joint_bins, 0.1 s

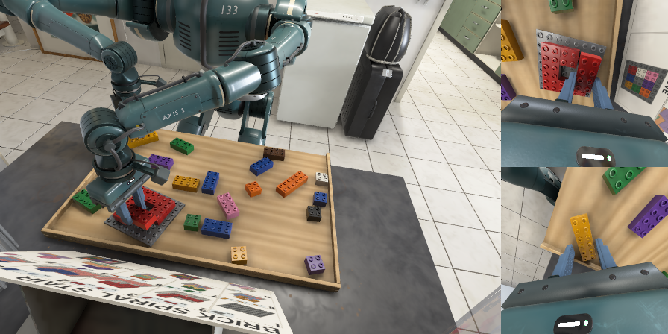R joints 105 44 -115 132 -91 72 -51, 315 -146 59, -1 0 -100, 68 74 0, 41. L joints 94 -3 -109 44 106 -80 -56, 583 4 64, 0 1 -100, 98 -18 0, 31. Torso joints 254. Base. Camera 872 296 549, -71 -13 -69, -25 96 8

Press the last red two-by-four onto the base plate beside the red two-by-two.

128 128 128 128 128 128 128 94 126 128 128 129 126 130 129 41 128 128 128 128
